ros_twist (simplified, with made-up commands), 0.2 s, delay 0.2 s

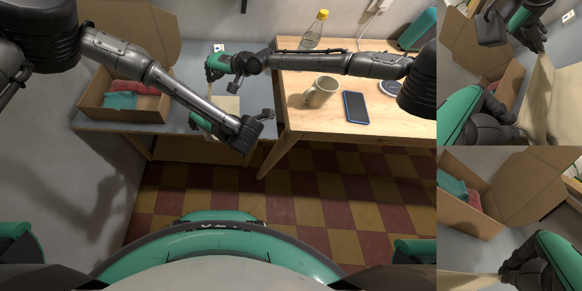R 625 27 107, 30 25 -92, 47 80 37, 0, tips 13 45 125, 22 51 126, 4 51 127, -13 47 122, -28 49 110. L 425 42 107, 19 27 -94, -80 -51 -31, 0, tips 15 -43 126, 22 -53 126, 6 -47 125, -13 -47 122, -27 -49 110. Base. Head 0 55. Camera 129 0 542, 46 0 -89, 0 -100 0

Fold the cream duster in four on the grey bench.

right_twist: {linear: {x: -0.003, y: -0.042, z: -0.024}, angular: {x: 0.00, y: 0.00, z: 0.00}}
right_gripper: {position: 0.000}
right_thumb: {thumb_x: 0.000, thumb_y: 0.000, thumb_z: 0.000}
right_index: {index_x: 0.000, index_y: 0.000, index_z: 0.000}
right_middle: {middle_x: 0.000, middle_y: 0.000, middle_z: 0.000}
right_ring: {ring_x: 0.000, ring_y: 0.000, ring_z: 0.000}
right_little: {little_x: 0.000, little_y: 0.000, little_z: 0.000}
left_twist: {linear: {x: 0.000, y: -0.042, z: -0.022}, angular: {x: 0.00, y: 0.00, z: 0.00}}
left_gripper: {position: 0.000}
left_thumb: {thumb_x: 0.000, thumb_y: 0.000, thumb_z: 0.000}
left_index: {index_x: 0.000, index_y: 0.000, index_z: 0.000}
left_middle: {middle_x: 0.000, middle_y: 0.000, middle_z: 0.000}
left_ring: {ring_x: 0.000, ring_y: 0.000, ring_z: 0.000}
left_little: {little_x: 0.000, little_y: 0.000, little_z: 0.000}
cmd_vel: {linear: {x: 0.000, y: 0.000}, angular: {z: 0.00}}
head: {pan: 0.00, tilt: 0.00}
